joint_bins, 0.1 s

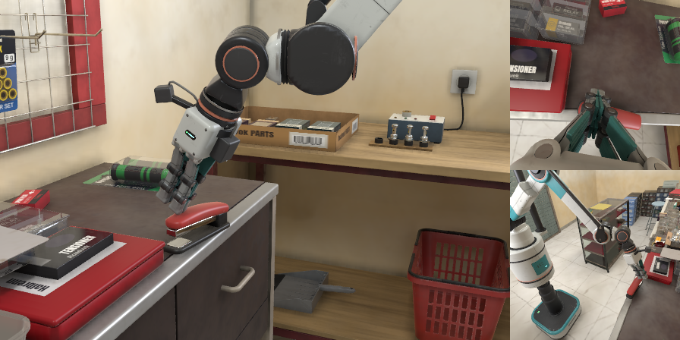R joints -13 55 140 -12 62 -156, 828 140 991, 49 -7 -87, -15 -99 0, 0. Torso joints 265. Camera 423 865 1261, 34 -90 -27, -94 -35 1

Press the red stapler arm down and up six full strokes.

128 128 128 128 128 128 0 128
